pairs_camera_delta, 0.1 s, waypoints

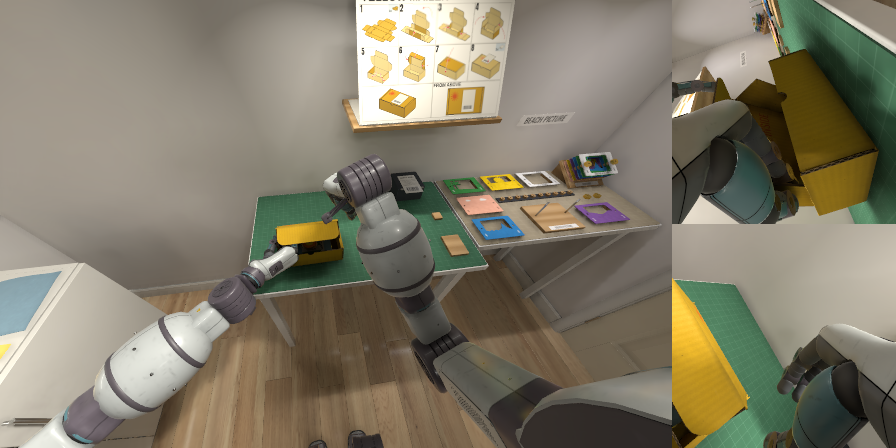R 27 -49 683, 23 46 86, -52 -69 51, 47, tips 21 25 153, 30 92 155, 6 93 154. L -181 48 739, -22 -55 81, -96 25 -9, 0, tips 21 -42 153, 30 -59 154, 6 -66 153. Base. Head -9 49. Camera 686, 0 -66 -75

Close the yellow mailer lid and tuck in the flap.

R: position x=-30 y=+13 z=-7 rotation rx=-6.5 ry=+2.0 rz=+6.9 grip=+1 thumb thumb_x=+0 thumb_y=-1 thumb_z=+0 index index_x=+0 index_y=+1 index_z=+0 middle middle_x=+0 middle_y=-1 middle_z=+0 | L: position x=+0 y=+0 z=+2 rotation rx=-0.2 ry=-0.1 rz=+0.1 grip=-1 thumb thumb_x=+3 thumb_y=-12 thumb_z=-3 index index_x=-1 index_y=+10 index_z=-4 middle middle_x=+0 middle_y=+0 middle_z=+0 | base forward=+0 left=+0 turn_left=+0.0 | head pan=-0.7 tilt=-0.1
